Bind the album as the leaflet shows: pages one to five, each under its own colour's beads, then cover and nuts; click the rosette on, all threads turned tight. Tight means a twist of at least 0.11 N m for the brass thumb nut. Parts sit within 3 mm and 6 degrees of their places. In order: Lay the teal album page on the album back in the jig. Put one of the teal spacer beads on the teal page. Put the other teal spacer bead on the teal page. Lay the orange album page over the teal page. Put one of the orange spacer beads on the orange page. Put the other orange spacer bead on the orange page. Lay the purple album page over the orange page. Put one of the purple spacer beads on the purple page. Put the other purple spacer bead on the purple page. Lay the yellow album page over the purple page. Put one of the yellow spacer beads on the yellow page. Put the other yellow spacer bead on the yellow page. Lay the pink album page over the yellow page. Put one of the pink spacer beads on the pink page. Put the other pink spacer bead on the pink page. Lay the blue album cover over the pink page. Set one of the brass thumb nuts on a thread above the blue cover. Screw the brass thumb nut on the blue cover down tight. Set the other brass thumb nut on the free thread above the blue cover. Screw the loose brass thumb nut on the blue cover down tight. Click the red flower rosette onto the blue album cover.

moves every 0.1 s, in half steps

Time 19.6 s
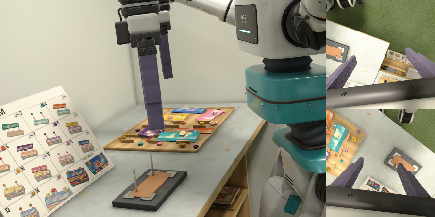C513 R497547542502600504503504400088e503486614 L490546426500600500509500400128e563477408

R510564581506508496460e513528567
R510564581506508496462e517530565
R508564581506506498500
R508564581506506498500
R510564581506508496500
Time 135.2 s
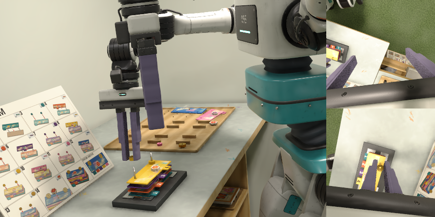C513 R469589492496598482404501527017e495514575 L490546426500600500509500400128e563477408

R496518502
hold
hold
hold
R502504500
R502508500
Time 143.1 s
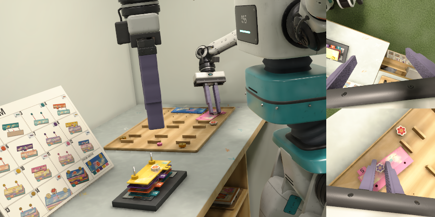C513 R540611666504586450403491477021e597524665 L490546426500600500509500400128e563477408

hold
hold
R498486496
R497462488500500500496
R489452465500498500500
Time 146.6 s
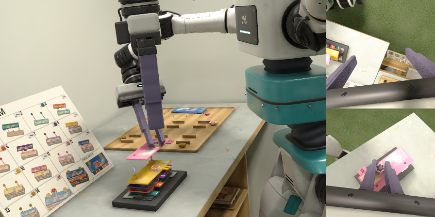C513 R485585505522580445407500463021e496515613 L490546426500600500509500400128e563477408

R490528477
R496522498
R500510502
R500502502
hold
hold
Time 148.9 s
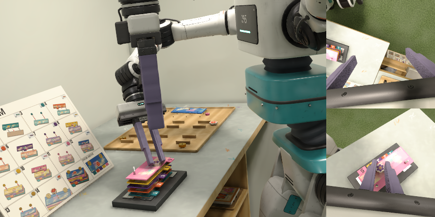C513 R484597504521580444407499464021e495521609 L490546426500600500509500400128e563477408

R500502500500500500500
hold
hold
hold
R500496500
R500472500
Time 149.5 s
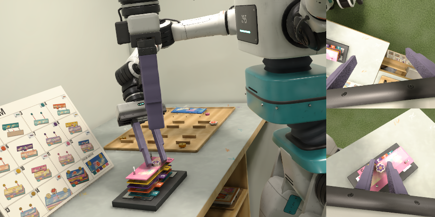C513 R484597504521580444407499463031e495521609 L490546426500600500509500400128e563477408

R499448508
R499454544504500502500
R500476582508500503500
R500500602508500503500e526482574
R500518606508500503500e531488573
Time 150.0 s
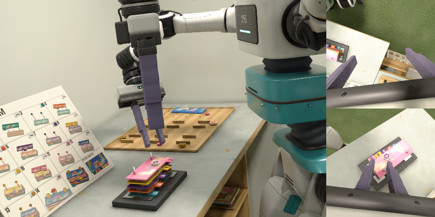C513 R484589519519583447407499464031e499514622 L490546426500600500509500400128e563477408

R500522606510500503500
R500524608510498501500
R500524608510498501500
R500526608510500503500
R498524606510500503500
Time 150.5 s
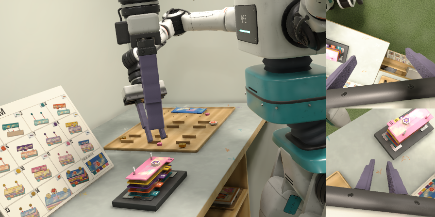C513 R484595549517587454407499464031e510514641 L490546426500600500509500400128e563477408

R500524606510500503500e548498554
R500526608510500503500e550496550
R500524606510500503500e549500544
R498522600510500503500e545506538
R497520592508498503500e538504529
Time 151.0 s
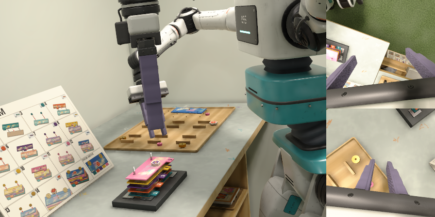C513 R484601578514591462407499464031e524515655 L490546426500600500509500400128e563477408

R498518574506498500500
R500512552506500500500
R500506526
R499502508
hold
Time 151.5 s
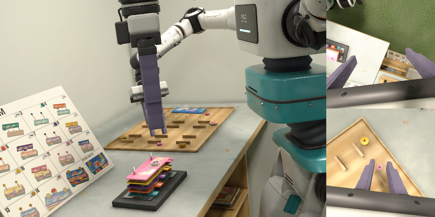C513 R483604590514593465407500463031e529515658 L490546426500600500509500400128e563477408

R500500500
R500502500
R500520500
R500540500
R500542500
R500532498
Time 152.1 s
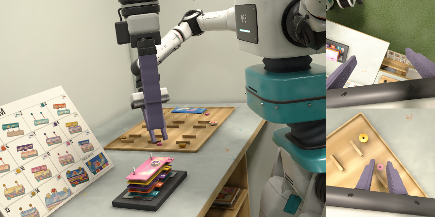C513 R483611591514593465407500463031e527518657 L490546426500600500509500400128e563477408

R500516498
R500504500
hold
hold
R500500500500500500482
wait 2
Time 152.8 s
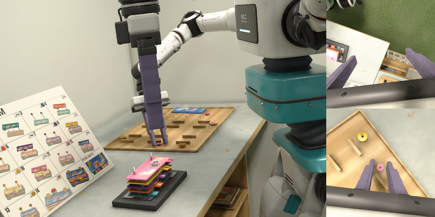C513 R483613590514593465407500463028e527518657 L490546426500600500509500400128e563477408

hold
hold
hold
R500486496
R499462488
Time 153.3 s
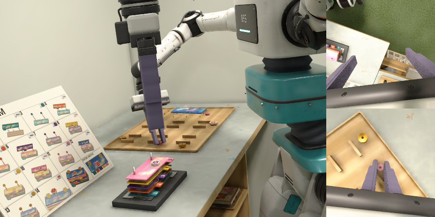C513 R483611590514593465407500463017e527518657 L490546426500600500509500400128e563477408

R498448468
R497450436
R495458411e455476464
R497466402
R498468400
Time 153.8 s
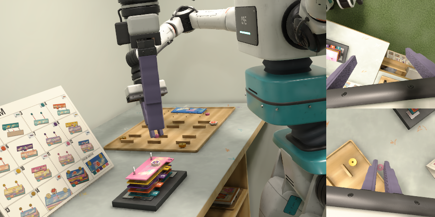C513 R483599569514593466407500463017e519513650 L490546426500600500509500400128e563478408

R496468399
R496470399
R496472399
R496472399e453480428
R496472399
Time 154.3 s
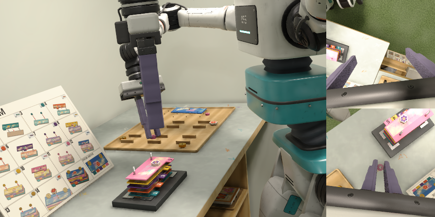C513 R481591541514593465407500463017e504509632 L490545426500600500509500400128e563477408

R495472401
R495476401
R495484407
R498498420
R498512444
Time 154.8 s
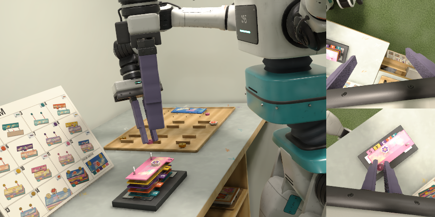C513 R481587517514593465407501463017e496507611 L490546426500600500509500400128e563477408

R498522474e494506475
R498522496
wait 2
R500500500
hold
R500502500
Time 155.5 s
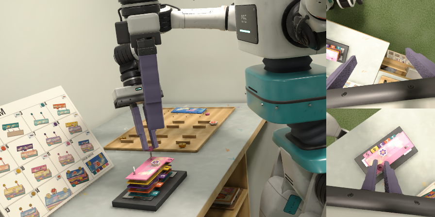C513 R480590515514593465407500463017e495508607 L490546426500600500509500400128e563477408

R500508502
R500512502
R500514500
R500516500
R500518500
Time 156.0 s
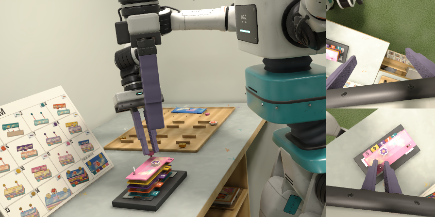C513 R481594515514593465407500463017e494510607 L490546426500600500509500400128e563477408

R500518500
R500518500
R500512500
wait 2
R500500500500500500514
hold
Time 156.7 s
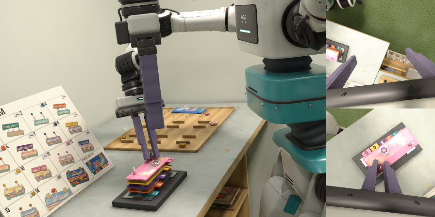C513 R480597515514593465407500463017e494512607 L490546426500600500509500400128e563477408

hold
hold
hold
hold
R500496500
R500470500
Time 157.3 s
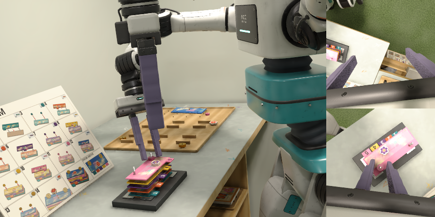C513 R481596515514593465407500463031e494512607 L490546426500600500509500400128e563477408

R502446506
R513452539500498500500
R526470576
R531490597500498500500e533486593
R534504601e539492591
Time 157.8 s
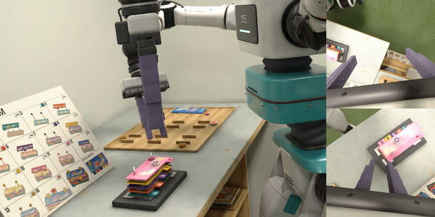C513 R486588532513593465407499462031e499506622 L490546426500600500509500400128e563477408

R534512601500496498500e545500590
R534514601
R534514601502496498500
R534512601
R532512601
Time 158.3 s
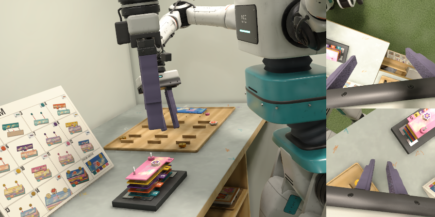C513 R495591560515593465408500460031e515508646 L490546426500600500509500400128e563477408

R534512601502498500500
R534512601500496500500
R532512601
R534514601502498498500
R534514601502496498500
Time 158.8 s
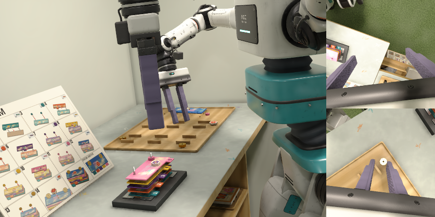C513 R505594588515593465409499458031e541514664 L490546426500600500509500400128e563477408

R532512601
R532512603
R532512603502498500500
R532512601502496500500
R532512601e576522500
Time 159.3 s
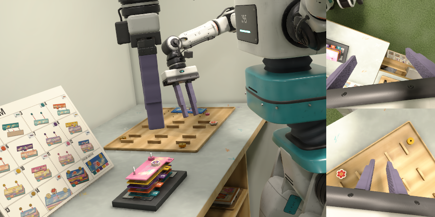C513 R514597616516593466410499456031e568520670 L490546426500600500509500400128e563477408

R532514601502498498500e570524497
R532514601502498498500e561520495
R532512603502496498500e551510494
R532512603e543506493
R530512601502498500500e535508493
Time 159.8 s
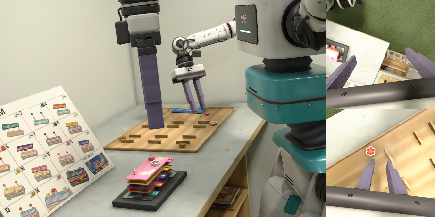C513 R523601644517592466411500454031e584524669 L490546426500600500509500400128e563477408

R532512601502498500500e527504494
R532512601502498500500e518504495
R531512597502496500500e506502498
R526510586
R521508568
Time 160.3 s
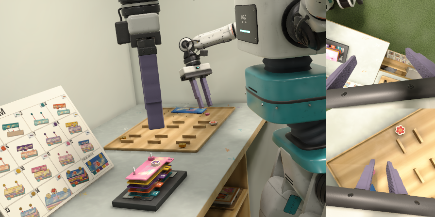C513 R532604669517593466412499452031e589525668 L490546426500600500509500400128e563477408

R514506549
R506502527502498498500
hold
hold
hold
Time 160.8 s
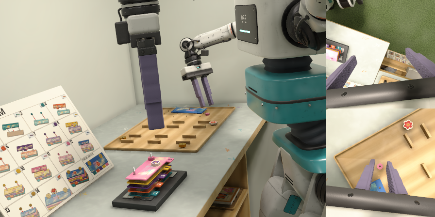C513 R533604674518593467413500451031e588524668 L490546426500600500509500400128e563477408

R500522498
R500542498e496508500
R500542498
R498532498
R500516498
